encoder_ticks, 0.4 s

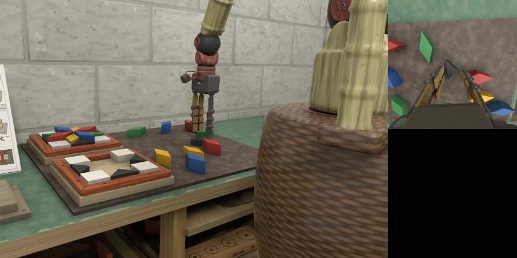R joints 17 21 38 92 1 28 82, 562 -157 934, 0 1 -100, -98 18 1, 47. Torso joints 343. Base. Camera -138 673 1186, 65 -73 -23, -74 -67 5
2246,2286,2479,3096,2064,2368,2981,47,343,0,0,2048

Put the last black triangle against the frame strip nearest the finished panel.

2244,2288,2482,3096,2059,2362,2985,47,343,0,0,2048
